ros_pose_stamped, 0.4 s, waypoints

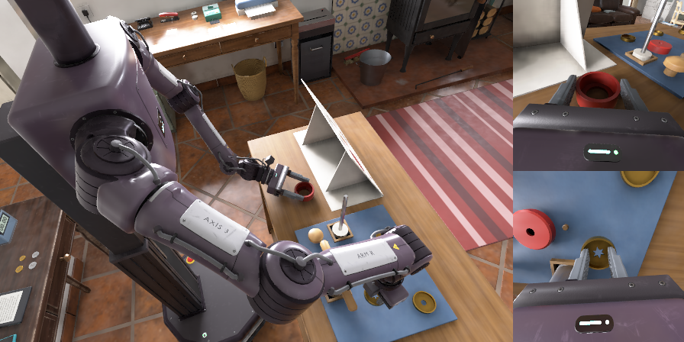R 514 -403 847, 0 0 -100, 13 -99 0, 30. L 484 10 812, 76 -60 -24, -62 -79 0, 70. Base. Camera 237 -579 1703, 10 63 -77, 94 -30 -13
right_pose: {position: {x: 0.5137, y: -0.4026, z: 0.8465}, orientation: {x: -0.998, y: -0.065, z: 0.002, w: 0.000}}
right_gripper: {position: 0.0298}
left_pose: {position: {x: 0.4841, y: 0.0099, z: 0.8116}, orientation: {x: 0.744, y: -0.257, z: 0.583, w: 0.201}}
left_gripper: {position: 0.0698}
base: {forward: 0.0000, left: 0.0000, turn_left: 0.000}

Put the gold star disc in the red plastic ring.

right_pose: {position: {x: 0.5124, y: -0.3944, z: 0.9044}, orientation: {x: -0.998, y: -0.065, z: 0.001, w: 0.000}}
right_gripper: {position: 0.0350}
left_pose: {position: {x: 0.4627, y: 0.0269, z: 0.8279}, orientation: {x: 0.716, y: -0.333, z: 0.558, w: 0.257}}
left_gripper: {position: 0.0598}
base: {forward: 0.0001, left: 0.0001, turn_left: 0.000}
